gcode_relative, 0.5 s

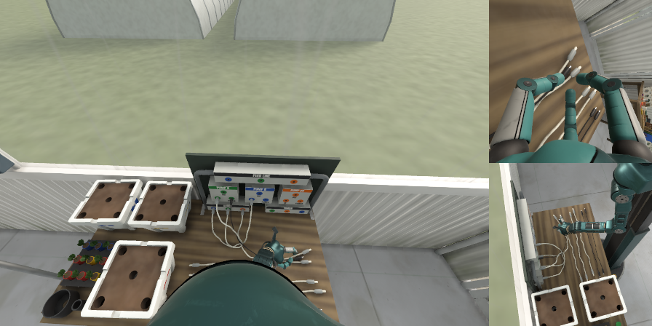R 302 -240 829, 2 -78 -62, -85 -35 41, 24, tips 0 -20 152, 17 10 152, -17 10 153. Base. Camera 108 -8 1694, 67 -7 -74, -10 -100 0

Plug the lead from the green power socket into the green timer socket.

G91 G1 X-8.1 Y-7.5 Z-25.8 A-1.0 B-0.5 C-1.4 S23.5
